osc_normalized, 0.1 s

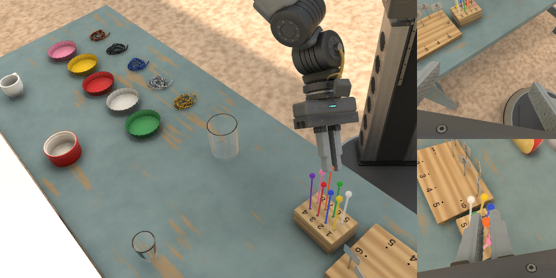R 549 -343 189, 74 11 -67, 40 -87 30, 10. L 445 29 288, 7 -73 -68, -99 3 -14, 110. Camera 1066 -449 834, -66 -15 -73, -9 99 -12

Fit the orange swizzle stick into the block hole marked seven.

[-0.002, 0.001, -0.032, -0.005, -0.005, 0.000, 1.00, 0.000, 0.000, 0.000, 0.000, 0.000, 0.000, -1.00]
